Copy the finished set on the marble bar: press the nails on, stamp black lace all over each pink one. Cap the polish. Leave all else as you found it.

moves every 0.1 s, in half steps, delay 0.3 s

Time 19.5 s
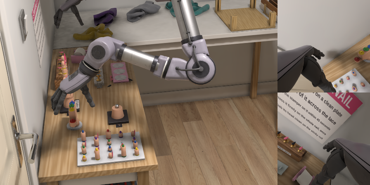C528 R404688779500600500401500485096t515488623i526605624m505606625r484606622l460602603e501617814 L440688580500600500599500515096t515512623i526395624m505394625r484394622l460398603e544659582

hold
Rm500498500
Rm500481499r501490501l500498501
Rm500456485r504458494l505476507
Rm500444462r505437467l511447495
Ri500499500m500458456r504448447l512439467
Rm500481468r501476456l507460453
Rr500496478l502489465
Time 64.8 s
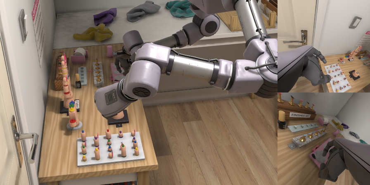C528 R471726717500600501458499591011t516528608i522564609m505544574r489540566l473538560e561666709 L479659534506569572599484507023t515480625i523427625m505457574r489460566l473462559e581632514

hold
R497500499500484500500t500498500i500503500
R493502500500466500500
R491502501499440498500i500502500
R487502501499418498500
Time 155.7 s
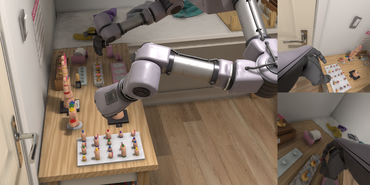C528 R439721761500600500480500598000t515536608i522555609m505544568r488541560l473539555e527654746 L479659534506569572599485507023t515480625i523427625m505457574r489460566l473462559e581632514

hold
R500502500502500499500
hold
hold
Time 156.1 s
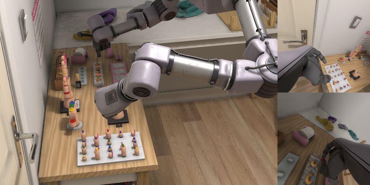C528 R440723761500600500503500600000t515536608i522555609m505544568r488541560l473539555e520659740 L479659534506569572599485507023t515480625i523427625m505457574r489460566l473462559e581632514

hold
R491506501500504500500
R485512497500506500500
R484514496498506501500
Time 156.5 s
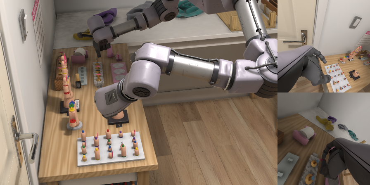C528 R440723761500600501502499600000t515536608i522555609m505544568r488541560l473539555e520659739 L479659534506569572599485507023t515480625i523427625m505457574r489460566l473462559e581632514

R491514496
R497510499500502500500
R499506498t501502499i500497498r500500499l500500499
Rt501501500i500499500r500500499l500500499
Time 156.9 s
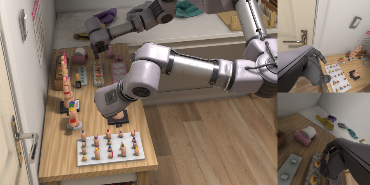C528 R437725760500600500506500600000t515536608i522555609m505544568r488541560l473539555e517660736 L479659533506569572599485507023t515480625i523427625m505457574r489460566l473462559e581632514

Rt501500500i500501500r500500501l500500501
Rr500500501l500500501
Rt500499500i500502500
Rt500498500i500503501
